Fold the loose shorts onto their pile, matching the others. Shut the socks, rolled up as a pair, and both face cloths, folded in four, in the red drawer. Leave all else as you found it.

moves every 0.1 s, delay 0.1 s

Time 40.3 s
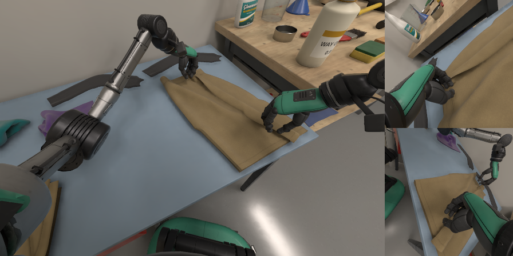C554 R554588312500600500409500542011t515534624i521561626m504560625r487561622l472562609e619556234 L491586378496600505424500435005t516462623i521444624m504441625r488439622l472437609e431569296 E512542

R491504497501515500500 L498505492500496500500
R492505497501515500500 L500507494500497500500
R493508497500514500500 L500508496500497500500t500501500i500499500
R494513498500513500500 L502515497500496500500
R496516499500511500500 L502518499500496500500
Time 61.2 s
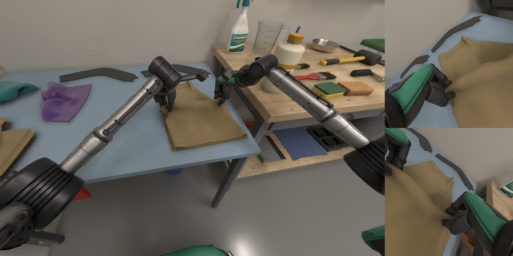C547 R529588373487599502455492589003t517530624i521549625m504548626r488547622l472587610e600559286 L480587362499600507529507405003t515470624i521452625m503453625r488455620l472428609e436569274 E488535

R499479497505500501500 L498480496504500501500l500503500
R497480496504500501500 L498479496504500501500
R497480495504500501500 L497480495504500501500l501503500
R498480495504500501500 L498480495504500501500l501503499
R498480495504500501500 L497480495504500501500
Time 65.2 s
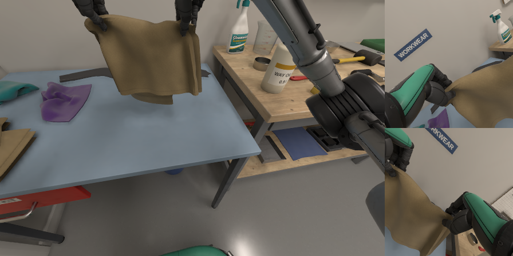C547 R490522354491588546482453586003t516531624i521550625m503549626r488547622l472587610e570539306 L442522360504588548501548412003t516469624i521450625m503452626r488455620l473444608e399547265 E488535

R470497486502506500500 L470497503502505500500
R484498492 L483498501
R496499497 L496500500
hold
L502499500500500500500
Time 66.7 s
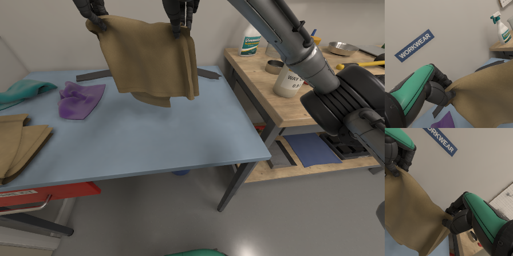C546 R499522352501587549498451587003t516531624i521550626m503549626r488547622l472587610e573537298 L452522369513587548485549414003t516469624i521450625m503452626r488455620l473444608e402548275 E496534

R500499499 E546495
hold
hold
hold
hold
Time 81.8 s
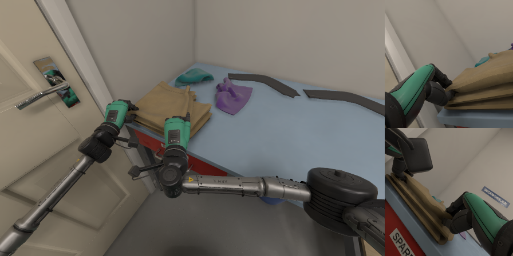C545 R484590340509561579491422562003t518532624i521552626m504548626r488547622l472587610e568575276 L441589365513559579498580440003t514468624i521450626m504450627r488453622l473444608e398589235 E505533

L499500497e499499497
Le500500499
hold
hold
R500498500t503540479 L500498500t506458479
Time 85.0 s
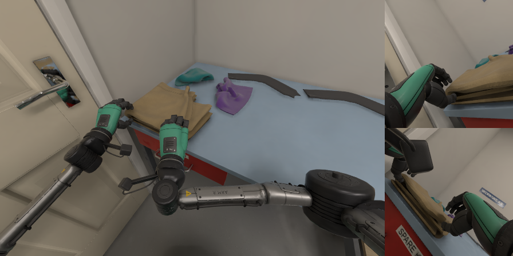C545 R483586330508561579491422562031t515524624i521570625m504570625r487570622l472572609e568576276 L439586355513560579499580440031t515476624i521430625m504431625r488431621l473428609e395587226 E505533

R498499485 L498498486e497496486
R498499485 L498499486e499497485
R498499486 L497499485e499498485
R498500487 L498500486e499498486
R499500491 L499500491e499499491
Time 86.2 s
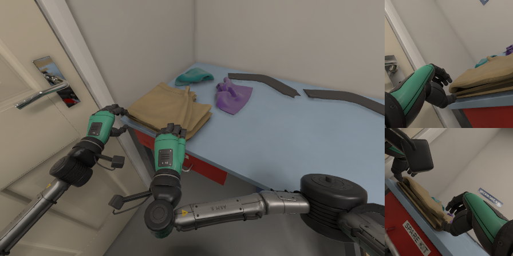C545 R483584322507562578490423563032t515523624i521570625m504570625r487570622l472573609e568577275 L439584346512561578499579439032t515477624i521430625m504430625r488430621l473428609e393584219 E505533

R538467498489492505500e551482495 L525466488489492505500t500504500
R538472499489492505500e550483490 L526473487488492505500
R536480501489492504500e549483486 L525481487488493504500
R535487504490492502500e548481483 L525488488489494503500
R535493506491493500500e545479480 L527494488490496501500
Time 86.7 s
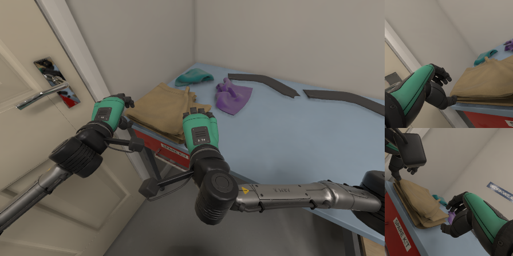C545 R501573321492576564485435575040t515519624i521575625m504575625r487575622l472577609e593568270 L451573340497575566503566425040t515481624i521425625m504426625r488426621l472424609e390581237 E505533

R535494507491493499500 L529495489491496499500
R536495508491493498500 L530495491491497498500
R537495509491493497500 L531495492491497498500
R537495511492493498500 L532496494491497499500
R537496512491493498500 L534497495491496499500
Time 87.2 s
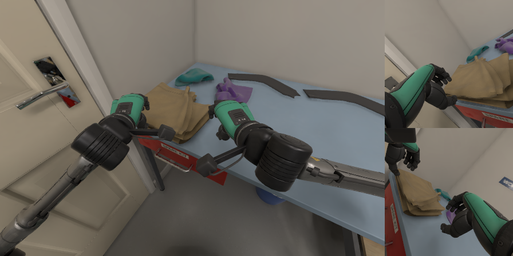C545 R518571326488585551474448581040t515519624i521575625m504575625r487575622l472577609e613556257 L465571335495584554509554416040t515481624i521425625m504426625r488426621l472424609e406589253 E505533

R537497514491493498500 L536497497491497498500e543506535
R538496515491493498500 L537497498491497498500
R538497517491493498500 L537497499491497498500
R539497519491494498500 L539497500491497498500
R539497520491494498500 L541497501491497498500
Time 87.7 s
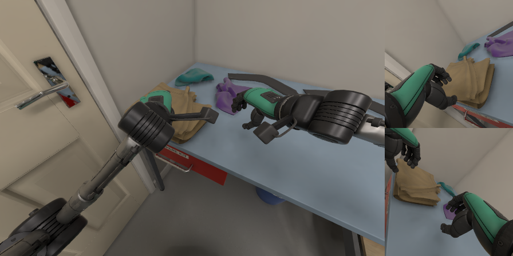C545 R537570333487592536462462584040t515519624i521575625m504575625r487575622l472577609e622545245 L484570334495592540516540410040t515481624i521425625m504426625r488426621l472424609e429591269 E505533

R539497521492493498500 L542497502491497499500
R539497523492493499500e502488498 L543497503492496499500
R540498524491493498500 L545498505492496498500
R540497525491493498500 L546498506492497498500e557491503
R539498526491493498500 L547498506491497498500e561491496
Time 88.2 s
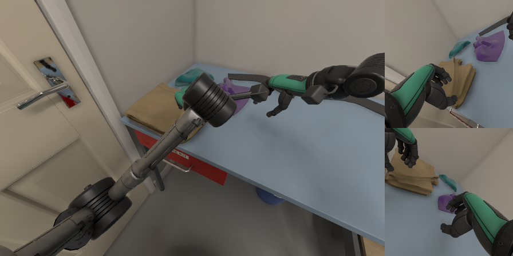C545 R557569344487597520451476584040t515519624i521575625m504575625r487575622l472577609e623540245 L506570336496597525523526406040t515481624i521425625m504426625r488426621l472424609e454586277 E505533

R540498529492493498500 L549498507491497498500e557486496
R540499531492493498500 L550498508492497498500e547477501
R540499533492493498500 L551499509492497498500e538470508
R540499534492493497500 L551499510492497498500e531463514
R538499532492494497500 L548500510493497498500e525459515
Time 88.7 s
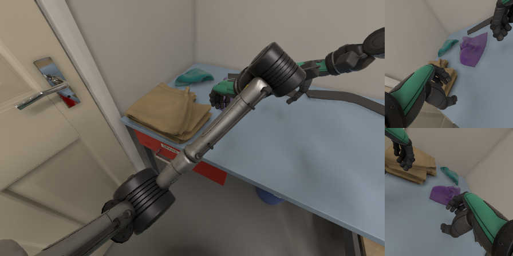C545 R577569360488599504440490579040t515519624i521575625m504575625r487575622l472577609e615540260 L531569339497599510528510405040t515481624i521425625m504426625r488426621l472424609e478573279 E505533

R535499531493495498500 L545499510494497498500e521457514
R526499524495496498500 L535499507495498498500e514461512
R514501512 L518500504e506478508
Le499493504
hold
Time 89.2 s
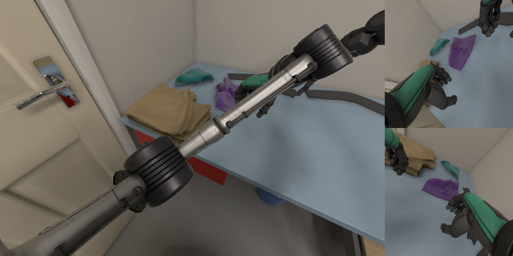C545 R587569369490599495435497576040t515519624i521575625m504575625r487575622l472577609e604536273 L545569342498600502531503405040t515481624i521425625m504426625r488426621l472424609e484558283 E505533

R500499500 L499499500
hold
hold
hold
hold
B501498502
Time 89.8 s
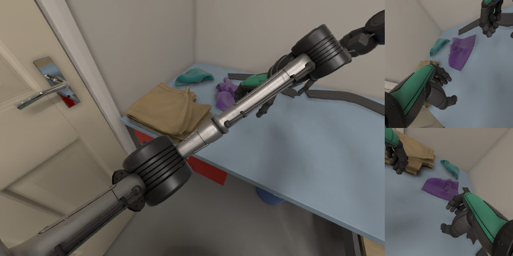C545 R587569369491599496435497576040t515519624i521575625m504575625r487575622l472577609e604536273 L545569342499600503531503405040t515481624i521425625m504426625r488426621l472424609e484559284 E505533

B504489510
B509477523
B514464536
B519453547
B523445555
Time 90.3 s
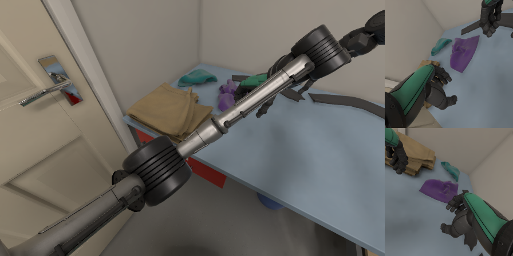C545 R587568369491600496435497576040t515519624i521575625m504575625r487575622l472577609e606536276 L545569342499600503531503405040t515481624i521425625m504426625r488426621l472424609e486559284 E505533

B526440561
B527438563
B526439562
B524444557
B521451550
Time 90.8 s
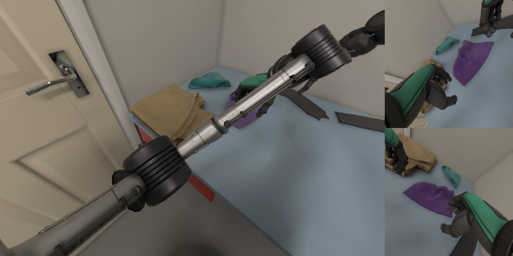C545 R587569369491599496435497576040t515519624i521575625m504575625r487575622l472577609e605536275 L545569342499600503531503405040t515481624i521425625m504426625r488426621l472424609e484559284 E505533

B516460540
B510472527
B505486514
hold
hold
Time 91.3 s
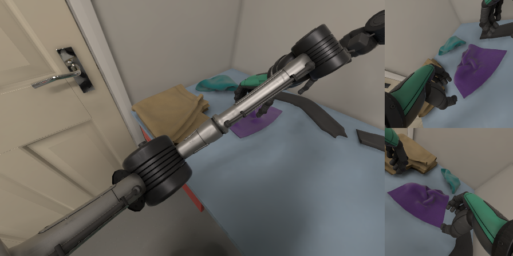C545 R587569369490599496435497576040t515519624i521575625m504575625r487575622l472577609e603536272 L545569342499600502531503405040t515481624i521425625m504426625r488426621l472424609e483559283 E505533

hold
hold
hold
hold
hold
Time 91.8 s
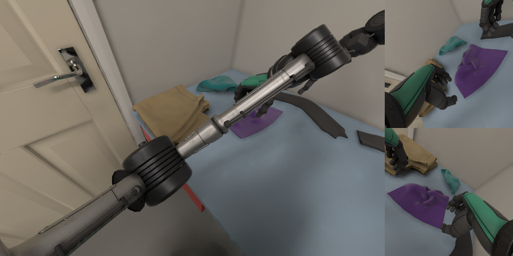C545 R587569369491599496435497576040t515519624i521575625m504575625r487575622l472577609e604536272 L545569342499600503531503405040t515481624i521425625m504426625r488426621l472424609e483559284 E505533

hold
E489495
E471486
E457478
E459479
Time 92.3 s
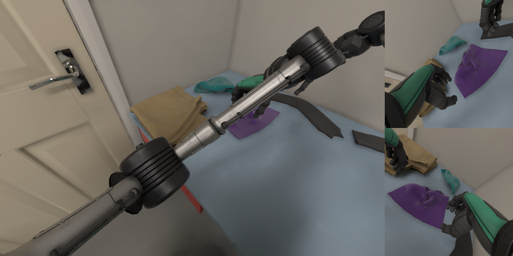C544 R580569373491599495431497573040t515519624i521575625m504575625r487575622l472577609e602537278 L539570344499600503536503407040t515481624i521425625m504426625r488426621l472424609e481559282 E502531

hold
hold
hold
hold
hold
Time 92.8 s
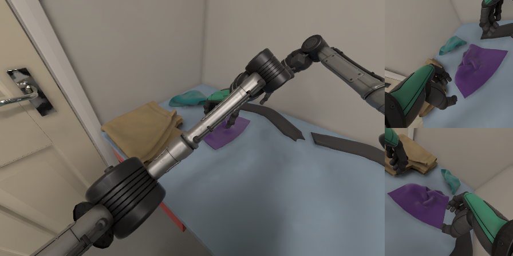C540 R562570381492599494423497564040t515519624i521575625m504575625r487575622l472577609e595538289 L525571347499600502547503412040t515481624i521425625m504426625r488426621l472424609e474560279 E495528

hold
R500501501 L499501500
R498510507 L497509504e494502502
R496519513 L494518509e488503504
R494526515 L492524511e485503505
R495527515 L492525510e485503504
R496527512500500500500 L494525508e486503503
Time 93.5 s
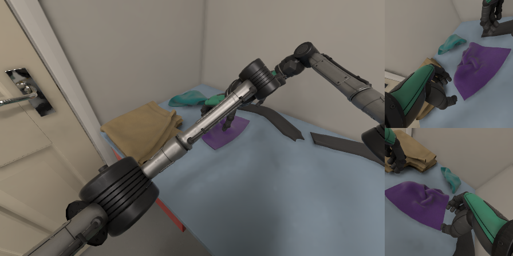C540 R560578385491599494423497564040t515519624i521575625m504575625r487575622l472577609e587540293 L523578350498600502547503412040t515481624i521425625m504426625r488426621l472424609e469562280 E495528

R497526509 L496525506e488503503
R498527505 L497526503e489504502
R499528503 L498527502e490504502
R500529501 L500528500e491503501
R500527500 L500527500e493503501
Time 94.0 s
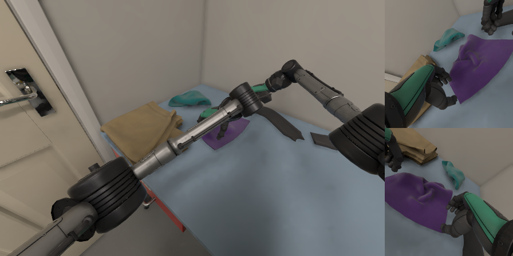C540 R559592389491599494423497564040t515519624i521575625m504575625r487575622l472577609e579543296 L521592352498600502547503412040t515481624i521425625m504426625r488426621l472424609e464563282 E495528

R500517500500500500500 L500517499e496502500
R500507500 Le498501500
hold
hold
hold
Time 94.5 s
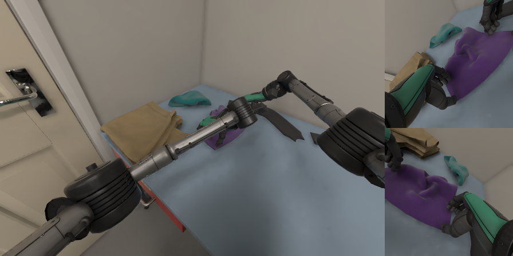C540 R559598389491599494423497564040t515519624i521575625m504575625r487575622l472577609e576545297 L521598352499600502547503412040t515481624i521425625m504426625r488426621l472424609e463564282 E495528

hold
L500500500
R500500500 L500501500
R500502500 L500502500
R499503499 L500503500
R499503499 L500503500
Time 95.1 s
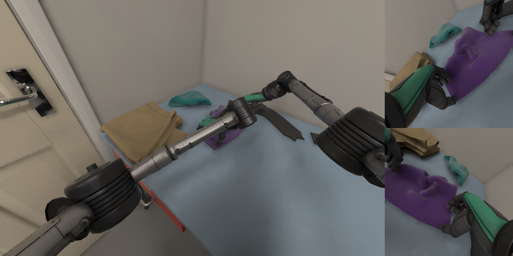C540 R559599389491599494423497564040t515519624i521575625m504575625r487575622l472577609e575545297 L521598352499600502547503412040t515481624i521425625m504426625r488426621l472424609e463564282 E495528

R500503499 L500503500
R500503500 L500503500
R499504500 L499503500
R499503500 L499503499
R499503499 L500503499
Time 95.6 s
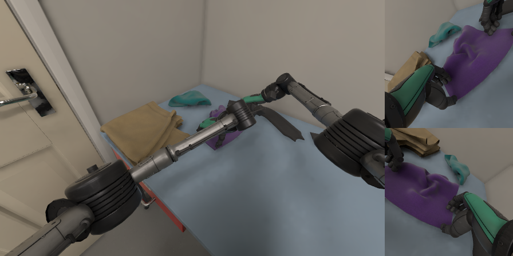C540 R559601389491599494423497564040t515519624i521575625m504575625r487575622l472577609e575545297 L521600353499600502547503412040t515481624i521425625m504426625r488426621l472424609e463565281 E495528

R500503499 L501504500
R500504499 L500504500
Rt501500500m500500501 L500504500
hold
hold
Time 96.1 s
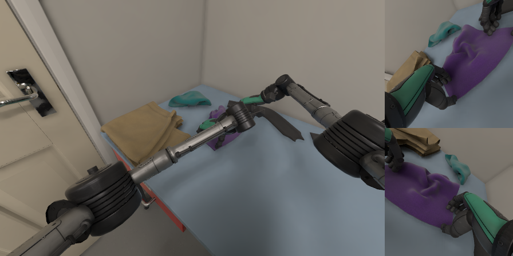C540 R559601389491599494423497564040t514519624i521575625m504574625r487575622l472577609e575546297 L521601353499600503547503412040t515480624i521425625m504426625r488426621l472424609e463565281 E495528

hold
Rt501505500i500495500m500495500r500495500l500495500 Lt501495500i500504500m500505500r500504500l500505500
R501504500
Rm500495500r500495500l500495500 Li500504500m500505500r500504500
Rt500504500i500495500m500495500r500495500l500495500 L499503501t500496500i500504500m500505500r500504500l500505500
R500504501i500495500m500495500r500495500l500495500 Lt500496500i500504500m500505500r500504500l500505500
Rt500504500m500495500r500495500l500495500 Li500504500r500504500l500505500
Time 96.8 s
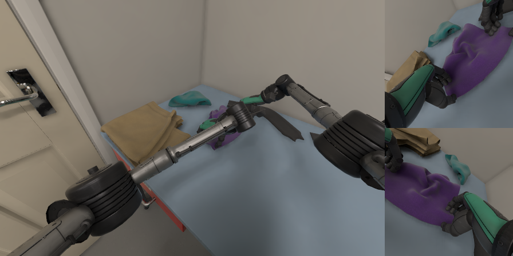C540 R559601389491599494423497564029t515524624i521568625m504568625r487568622l472570609e575546297 L521601353499600503547503412030t515476624i521430625m504432625r488431621l472430609e463565282 E495528

Rt500504500i500495500m500495500r500495500l500495500 Lt500496500i500504500m500505500r500504500l500505500
R501505500t500504500i500495500m500496500r500495500l500495500 Lt500496500i500504500m500504500r500504500l500505500
Rt500505500i500495500m500496500r500495500l501494500 Lt500496500i500504500m500504500r500504500l500505500
R501504500t499505500i500495500m500496500r500494500l501494500 Lt500496500i500504500m500504500r500504500l500505500
Rt499505500i500495500m500496501r500494500l500494500 Lt500496500i500505500m500504500r500504500l500506500
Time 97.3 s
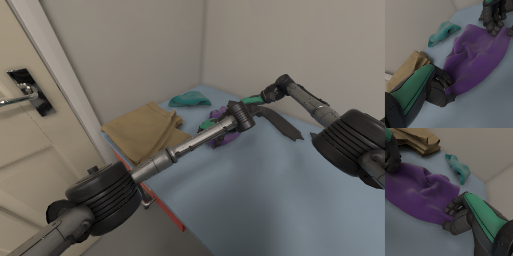C540 R559601389491599494423497564018t516528624i521561625m504561625r487560622l472562609e574546297 L521601353499600503547503412020t515472624i521436625m504438625r488437621l472438609e463565282 E495528

Rt499505500i500495500m500496501r500494500l500495500 Lt500495500i500505500m500504500r500504500l500506500
Rt500505500i500494500m500496501r500494500l500495500 L499504500t500495500i500505500m500504500r500504500l500506500
R500505500t500506500i500494500m500495500r500494500l500494500 Lt500495500i500505500m500504500r500504500l501506500
Rt500507500i500493500m500495500r500494500l500495500 Lt500494500i500505500m500505500r500504500l501506500
Rt500508500i500492499m500495500r500495499l500495500 Lt500493500i500506500m500505500r500504500l501505500
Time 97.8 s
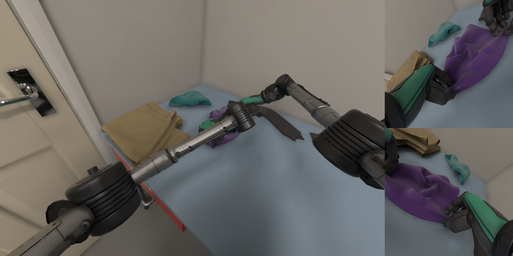C540 R559601389491599494423497564007t515532625i521555626m504554625r487551622l472553609e575546297 L521601353499600503547503412011t515468625i521442626m504443626r488443621l472447610e463565282 E495528

R501505501t500503499i500492498m500495500 L500504501t500498500i500506500m500506500r500504500
R501505501m500494500 Lt500499499i500507499m500501499r500504500
Rt501515496i499493498m500497499 L500504501i500507499r500504500
Rt503533488i497486494m500495496 Lt500487497i500506498m500504498r500506500
Rt506547477i497478489m501491493 Lt502470489i499513494m501509497
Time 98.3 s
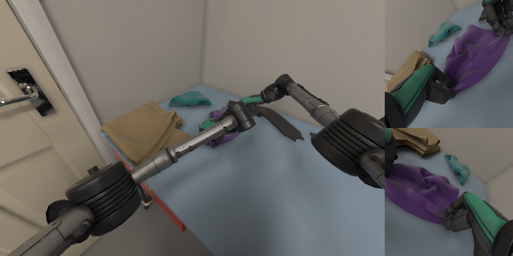C540 R559601389491599494423497564002t514533626i522550626m504550626r487547621l472549609e574545297 L521601353499600503547503412007t515468625i521448626m504445625r488449621l473451609e463565281 E495528

Rt508549472i498474486m501489493 Lt505457478i498521489m501513494
R501504500 L499503501t506454474i497524487m501514493
hold
L499503501
Li497526487
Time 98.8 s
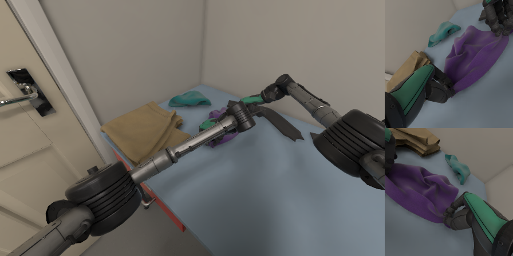C540 R559601389491599494423497564000t515536625i521551626m509552625r487547621l472549609e575546297 L521601353499600503547503412002t516464625i521447626m503446625r488453621l473451609e463565281 E495528

R500505500 L499504501m502514493
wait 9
L499503501
hold
R500504500
hold
hold
R503493498501500501500 L502493498501499502500e501493503
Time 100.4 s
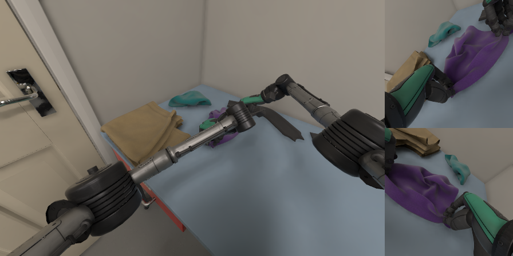C540 R559601389491599494423497564000t515536625i521551626m509552625r487547621l472549609e574546297 L521601353499600503547503412002t516464625i521447626m503447625r488453621l473451609e463565281 E495528

R505481496502500503500 L504482496502500503500e501485507
R508472494503501504500 L506473495503501504500e499480509
R507469492504503504500 L504470494504502504500e497479509
R506470490504504503500 L502471494504503503500t505456474e495479509
R505470490504504503500 L501471495503504503500e492478508
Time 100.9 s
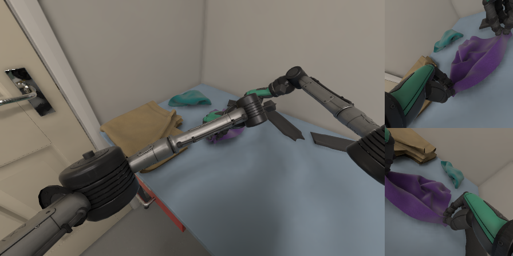C540 R562589386486599500426490566000t515536625i521552626m509552626r487547621l472549609e592547289 L523589350493599509545511411002t516463625i522446626m503446625r488453621l473451609e462556285 E495528

R504471490504504503500 L500472494503505503500i497527486e492477508
R505472489503504503500 L499471494503504503500e491477507
R505471488503504504500 L498471494504504503500e491475507
R504472486504504504500 L499472494503504503500e491476505
R504472486504504503500 L498472494503505503500e492474505
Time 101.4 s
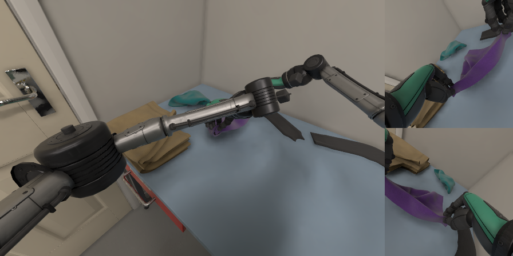C540 R564575381481598507431481570000t515537625i521552626m509552626r487547621l472549609e605545280 L522575348489598516537519409002t516463625i521446626m503446626r488453621l473451609e457545288 E495528

R504473486504504503500 L499472494503505503500e493473504
R505473487503504503500 L500473495504504503500e495472503
R505474486503505503500 L501473496503504503500e496472501
R506473486503506503500 L502474496503506502500e495472500
R507473486504507502500 L502474496503508502500e492472499
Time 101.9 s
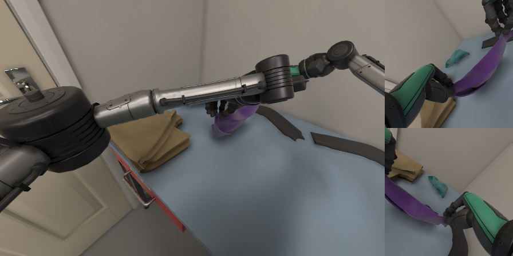C540 R566561374478596515439474575000t515537625i521552626m509552626r487547621l472549609e613542271 L522561346486596522528526408002t517463624i521446627m503446626r488453621l473451609e454531289 E495528

R507474485504508502500 L502474497504508502500e491472498
R507475485504508502500 L502474497504508501500e490472497
R508475484503508502500t507546473 L502475497503508501500e491473496
R508474484503508502500 L503475497503509501500e492473495
R508475483503508501500 L503476497503509502500e493481496
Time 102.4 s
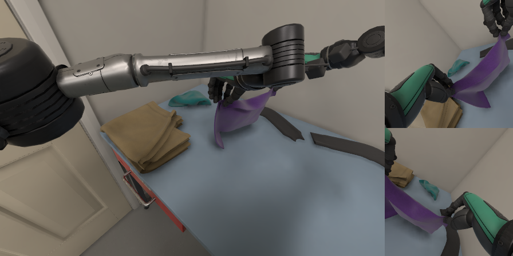C540 R570548367477594525451467580000t514537625i521552626m509553626r487547621l472549609e620538261 L524548345487594531514532406002t517463624i521446627m503447626r488453621l473451609e450517288 E495528

R509476483504508501500 L503476497504509501500e493486497
R510476483504509501500 L503476498504508501500
R510476483504509502500 L504476498504509501500
R510476482503508502500 L504476499503509501500
R510476482503508502500 L504477499503509501500
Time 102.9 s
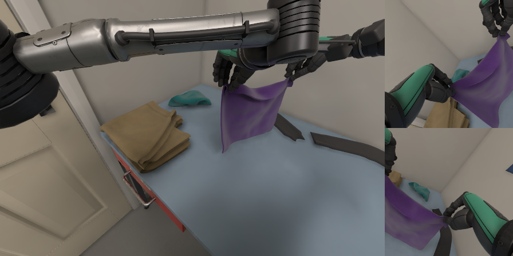C540 R576535358480592535465460585000t514537625i521552626m509553626r487547621l472549609e625534251 L526535344490592539498539408002t518462624i521445627m503447626r488453621l473451609e447511286 E495528

R511477481503508501500 L504477499504508501500
R510479482504508501500 L505479499504508501500
R507486488 L503486499
hold
L500500500500500500500
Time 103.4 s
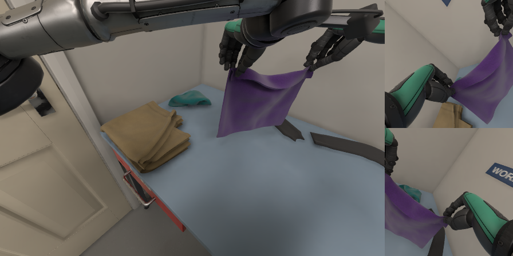C540 R579528353482590540473456586000t514537625i521552626m509553626r487547621l472549609e627532243 L528528343493590543489543410001t518462624i521445627m503447626r488453621l473451609e445509286 E495528

hold
R500500500500501500500
hold
hold
hold
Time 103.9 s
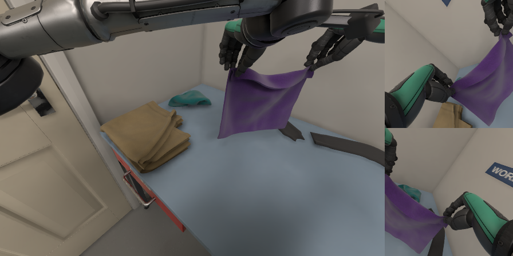C540 R579528353482590540474456586000t514537625i521552626m509553626r487547621l472549609e627532243 L528528343493590543489543410001t518462624i521445627m503447626r488453621l473451609e445509286 E495528

hold
hold
R501500500 L499499500
hold
hold
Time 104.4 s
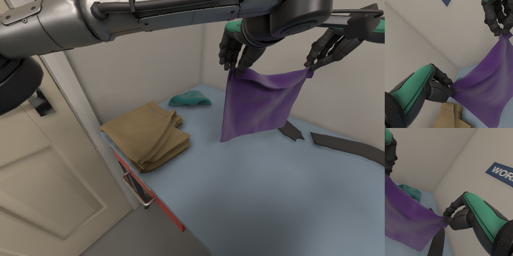C540 R579528353482590540474456586000t514537625i521552626m509553626r487547621l472549609e627532243 L528528344493590543489543410001t518462624i521445627m503447626r488453621l473451609e445509286 E495528

hold
E496501
E481505
E465508
E460509
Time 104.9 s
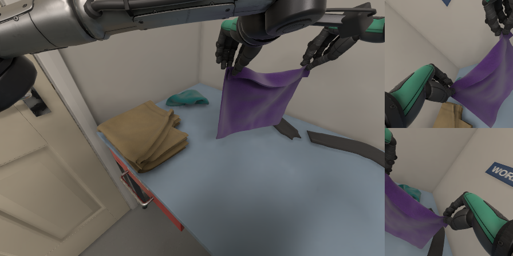C541 R573528357480590539469456585000t514537625i521552626m509553626r487547621l472549609e626532250 L521528345491590543494543410001t518462624i521445627m503447626r488453621l473451609e442509283 E492529

hold
hold
hold
hold
hold
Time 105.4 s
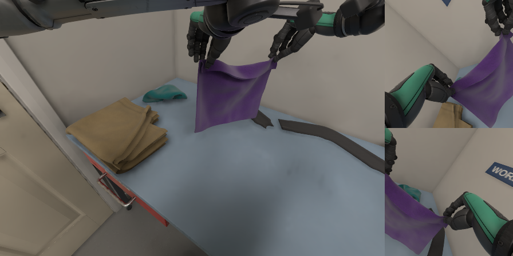C542 R560528364476590537461456581000t514537625i521552626m509553626r487547621l472549609e623531262 L510528347486590542503543410001t518462624i521445627m503447626r488453621l473451609e437508277 E486530

hold
hold
B500500499
B499501494
B498503484
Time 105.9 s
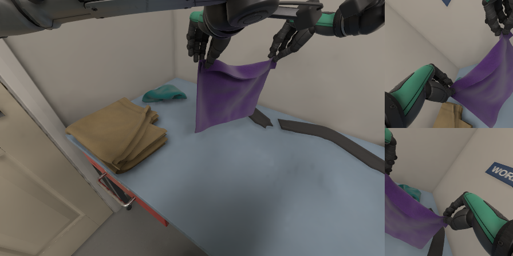C542 R559528364476590537461456581000t514537625i521552626m509553626r487547621l472549609e623531262 L510528347486590542503542410001t518462624i521445627m503447626r488453621l473451609e437508277 E486530

B497506471
B496509459
B495511449
B494513440
B494515431
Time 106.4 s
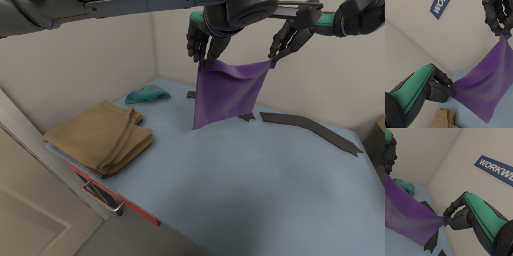C542 R560528364476590537461456581000t514537625i521552626m509553626r487547621l472549609e623531262 L510528347486590542503542410001t518462624i521445627m503447625r488453621l473451609e437508277 E486530

B493517424
B493518419
B492519416
Lt503458475 B492519414
R499499500 B492519414
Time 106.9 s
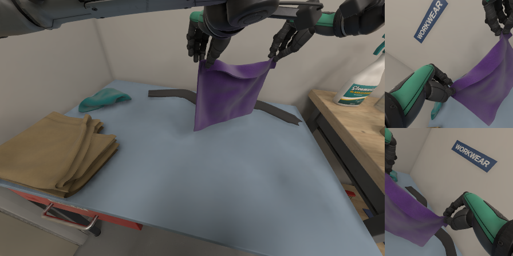C542 R560528364476590537461456581000t513537625i521552626m509553626r487547621l472549609e623531262 L510528347486590542503542410000t519461624i521444627m503448625r488453621l473451609e437508277 E486530

B492518416
L500500500 B493518420
B493516426
B494515434
B494512443
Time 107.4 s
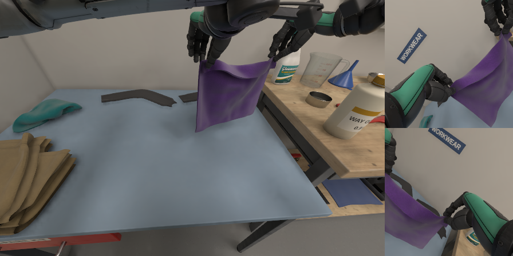C542 R559528364476590537461456581000t513538625i521551626m509554626r487547621l472549609e623531263 L510528347486590542503543410000t520461624i521444627m503448625r488453621l473451609e437508277 E486530

B495511452
B496508463
B498506475
B499502487
hold
